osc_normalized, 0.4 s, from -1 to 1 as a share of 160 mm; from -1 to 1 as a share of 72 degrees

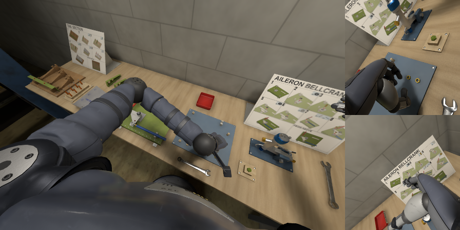R 462 -384 358, 58 69 -43, 63 -72 -29, 96, tips 15 -12 123, 21 106 124, 4 106 125, -13 107 122, -28 104 102. L 341 -122 53, 0 0 -100, -72 69 0, 13, tips 18 -27 106, 18 -67 108, 6 -43 74, -10 -40 66, -22 -39 59. Base. Head 17 56. Camera 118 20 612, 54 16 -83, 29 -96 0

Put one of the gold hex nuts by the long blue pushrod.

[0.000, 0.000, 0.000, 0.000, 0.000, 0.000, -1.00, 0.000, 0.000, 0.000, 0.000, 0.000, 0.000, 0.000, 0.000, 0.000, 0.000, 0.000, 0.000, 0.000, 0.000, 0.000, -0.046, -0.138, -0.071, -0.001, -0.006, -0.086, 0.73, 0.000, 0.000, 0.000, 0.000, 0.000, 0.000, 0.000, 0.000, 0.000, 0.000, 0.000, 0.000, 0.000, 0.000, 0.000, 0.000, 0.000, 0.000, 0.000, 0.000]
